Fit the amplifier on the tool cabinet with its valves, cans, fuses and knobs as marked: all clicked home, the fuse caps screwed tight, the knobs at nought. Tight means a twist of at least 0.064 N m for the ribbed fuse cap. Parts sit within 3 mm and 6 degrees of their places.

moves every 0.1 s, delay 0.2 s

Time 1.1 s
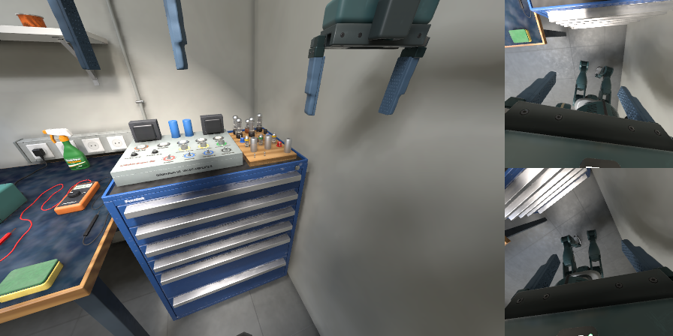C530 R539516320500600501600500504110e595493283 L462501318500600500600500505110e427474258 E498530

hold
L500500495
L501500488e489501496
L501500482e484503496
L500500481e484504496
L500500487e489503497
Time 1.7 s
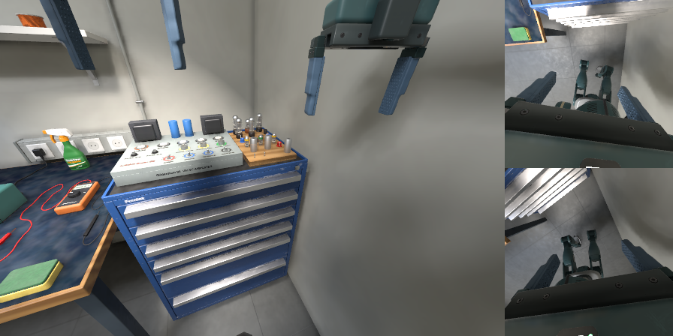C530 R539516320500600500600500504110e595493283 L462501315500600500600500505110e424474257 E498530

L500500494
hold
hold
hold
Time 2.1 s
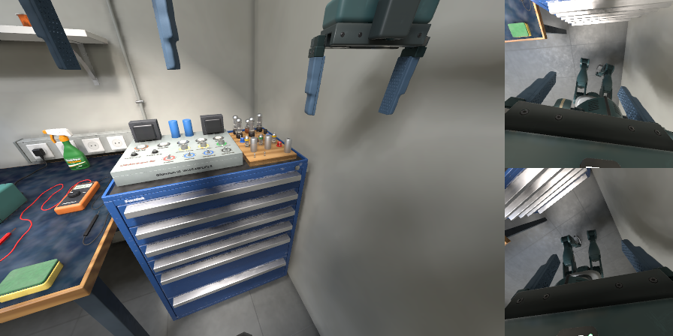C530 R539516320500600500600500504110e595493283 L462501310500600500600500505110e420475256 E498530

R500498500 L500498500
R500494500e500493500 L500494500e500494501
R500488500e501487500 L500488500e499487501
R500482500e500482500 L500482500e500481500
R500477500e499479500 L500477500e502480501
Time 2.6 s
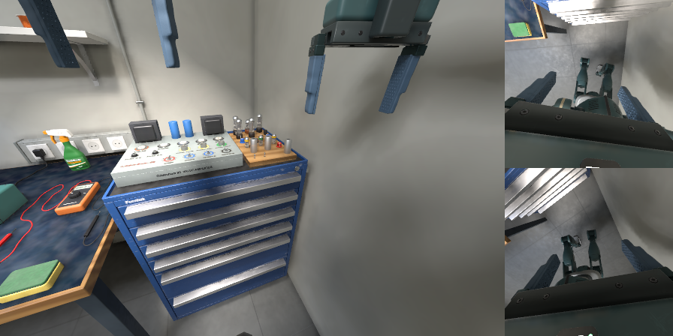C530 R539516320500600500600500504110e595494283 L462500310500600500600500505110e420476256 E498530

R500475500e498478500 L500475500e502479501
R500476500e499478500 L500477501e501479501
R500479500e500479500 L500479500e500479500
R500480500e500480500 L500480500e500480500
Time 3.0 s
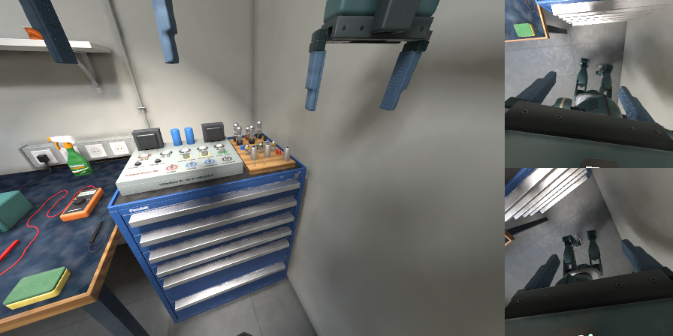C530 R539515320500600501600500504110e594493283 L462499310500600500600500505110e420475256 E498530

R500480500e500480500 L500480500e500480500
R500480500e500479500 L500480500e500480500
R500481500e501480500 L500481500e500480500
R500482500e501481500 L500481500e500480500
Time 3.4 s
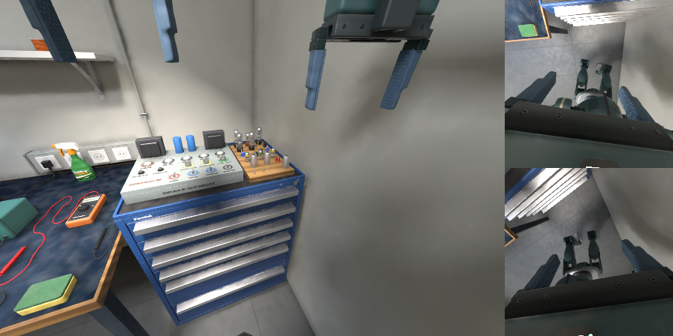C530 R539514320500600501600500504110e594494283 L462499310500600500600500505110e420476256 E498530

R500480500e500480500 L500480500e500480500
R500480500e500480500 L500480500e500480500
R500480500e500480500 L500481500e500480500
R500481500e501481500 L500481500e500480500
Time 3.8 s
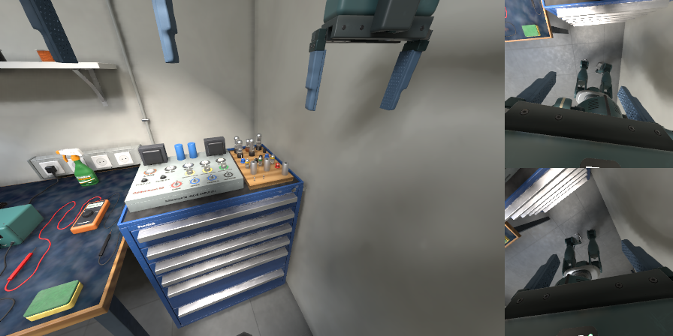C530 R539515320500600500600500504110e594494283 L462499310500600500600500505110e420476256 E498530

R500481500e501480500 L500480500e500480500
R500483500e502481500 L500483500e498480499
R500488500e503485501 L500489500e497483499
Re502492501 L500495500e498491499
